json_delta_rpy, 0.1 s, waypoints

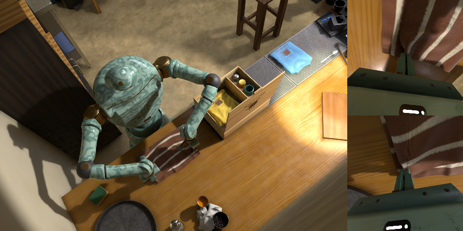R 509 -187 32, -1 1 -100, 0 100 1, 2. L 496 108 31, 1 0 -100, -100 0 -1, 2. Base. Camera 1050 -140 1650, -43 15 -89, 59 79 -15

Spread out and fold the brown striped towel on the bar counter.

{"right": {"position": {"x": 1.3, "y": 0.1, "z": -0.2}, "rotation": {"roll": 0.0, "pitch": 0.0, "yaw": -0.3}, "grip": 0.00}, "left": {"position": {"x": 0.2, "y": 0.4, "z": -0.8}, "rotation": {"roll": 0.0, "pitch": -0.1, "yaw": 0.0}, "grip": 0.00}, "base": {"forward": 0.0, "left": -0.7, "turn_left": 0.0}}
